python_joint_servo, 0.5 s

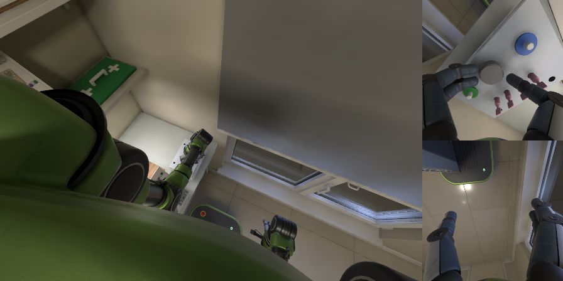R joints -1 -38 112 0 -108 1, 152 -219 119, 11 0 -99, 99 0 11, 126, tips 0 -75 146, 12 74 147, -12 74 147. L joints 2 -2 81 -32 -106 -51, 384 288 96, -2 2 -100, -66 75 2, 43, tips 0 30 129, 12 -30 131, -12 -30 131. Torso joints 833. Base. Head 25 62. Camera 90 27 1040, 43 20 -88, 42 -91 0
right.servo_j([-0.014, -0.664, 1.962, 0.005, -1.888, 0.010])
right.gripper.move(0.126)
right.move_thumb(0.000, -0.075, 0.146)
right.move_index(0.012, 0.074, 0.147)
right.move_middle(-0.012, 0.074, 0.147)
left.servo_j([0.028, -0.034, 1.414, -0.555, -1.849, -0.899])
left.gripper.move(0.043)
left.move_thumb(0.000, 0.030, 0.129)
left.move_index(0.012, -0.030, 0.131)
left.move_middle(-0.012, -0.030, 0.131)
torso.move(0.833)
base.move(0.000, 0.000, 0.000)
head.move(0.436, 1.082)

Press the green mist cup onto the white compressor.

right.servo_j([-0.015, -0.663, 1.961, 0.006, -1.888, 0.012])
left.servo_j([0.175, -0.064, 1.638, -0.642, -1.901, -1.139])
left.gripper.move(0.047)
left.move_thumb(0.000, 0.033, 0.129)
left.move_index(0.012, -0.032, 0.131)
left.move_middle(-0.012, -0.032, 0.131)
head.move(0.437, 1.082)
